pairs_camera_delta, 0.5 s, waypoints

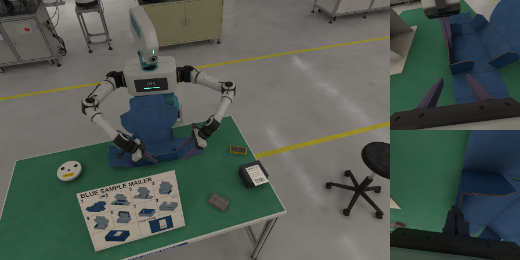R -231 177 1428, 57 46 68, -23 -71 67, 3. L -69 135 1451, -65 62 43, -22 -70 68, 72. Base. Camera 1182, -1 -69 -72

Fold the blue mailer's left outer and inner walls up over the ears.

R: position x=-1 y=+3 z=+3 rotation rx=+0.0 ry=+0.2 rz=+0.3 grip=-2 | L: position x=+1 y=-76 z=-17 rotation rx=+4.2 ry=+13.2 rz=-12.4 grip=+17 | base forward=+0 left=+0 turn_left=+0.0
